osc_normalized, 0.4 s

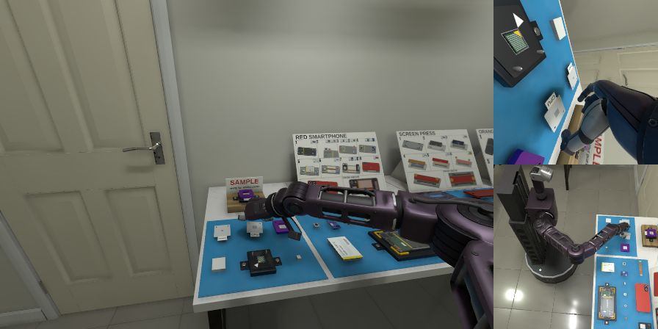R 595 -111 47, 63 -11 -77, 17 99 0, 38, tips 13 5 96, 12 74 97, 5 37 62, -8 34 55, -18 33 50. Base. Camera 143 -16 407, 93 -14 -35, -15 -99 0

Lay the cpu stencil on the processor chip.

[0.000, 0.000, -0.161, 0.000, 0.000, 0.000, 0.05, 0.000, 0.000, 0.000, 0.000, 0.000, 0.000, 0.000, 0.000, 0.000, 0.000, 0.000, 0.000, 0.000, 0.000, 0.000, 0.000, 0.000, 0.000]
